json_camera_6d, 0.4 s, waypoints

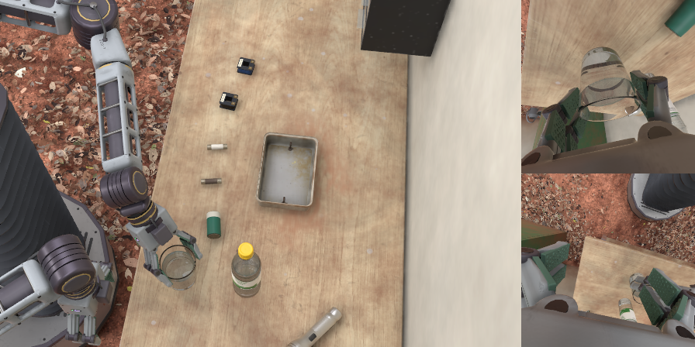R -315 258 1325, -1 48 88, 12 -87 48, 112. L -181 199 1529, 41 74 53, 70 -63 34, 77. Camera 1528, 1 -48 -88
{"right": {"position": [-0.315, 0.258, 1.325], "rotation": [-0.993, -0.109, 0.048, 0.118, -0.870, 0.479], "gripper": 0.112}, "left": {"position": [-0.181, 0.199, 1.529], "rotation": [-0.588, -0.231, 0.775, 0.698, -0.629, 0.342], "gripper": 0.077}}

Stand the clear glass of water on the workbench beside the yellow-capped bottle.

{"right": {"position": [-0.315, 0.257, 1.325], "rotation": [-0.993, -0.108, 0.049, 0.118, -0.870, 0.479], "gripper": 0.112}, "left": {"position": [-0.182, 0.209, 1.548], "rotation": [-0.589, -0.232, 0.774, 0.698, -0.629, 0.342], "gripper": 0.071}}
